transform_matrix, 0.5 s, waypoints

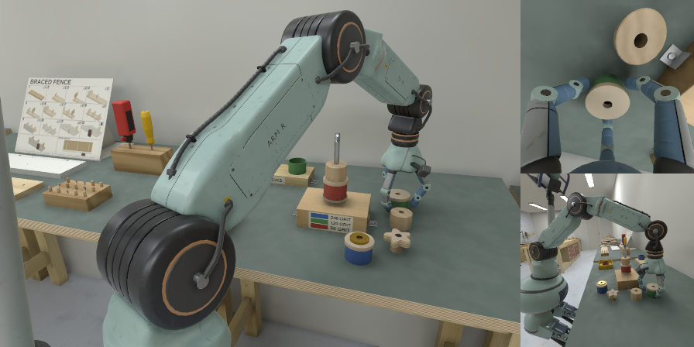R 549 -257 26, 0 0 -100, 0 100 0, 60, tips 0 -38 146, 33 19 147, -33 19 146. Base. Camera -312 -226 458, 86 33 -40, 34 -94 -5
matrix: -1.000 0.000 0.001 0.549 0.000 1.000 0.001 -0.257 -0.001 0.001 -1.000 0.026; gripper: 0.060; thumb: 0.000 -0.038 0.146; index: 0.033 0.019 0.147; middle: -0.033 0.019 0.146
base: 0.000 0.000 0.000

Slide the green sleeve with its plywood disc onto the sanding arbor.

matrix: -1.000 0.000 0.001 0.548 0.000 1.000 0.001 -0.257 -0.001 0.001 -1.000 0.027; gripper: 0.034; thumb: 0.000 -0.024 0.144; index: 0.017 0.010 0.143; middle: -0.018 0.011 0.143
